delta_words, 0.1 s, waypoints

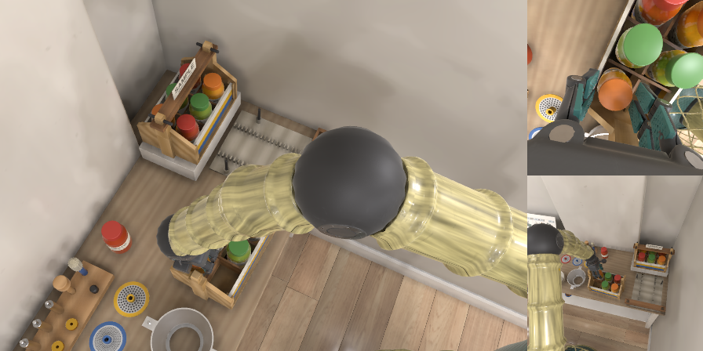R -112 1110 323, 4 99 12, 95 0 -31, 58. Camera 2003, 3 90 43, 100 -4 0

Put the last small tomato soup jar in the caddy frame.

R left 7 up 23 away 2 tipaway 0
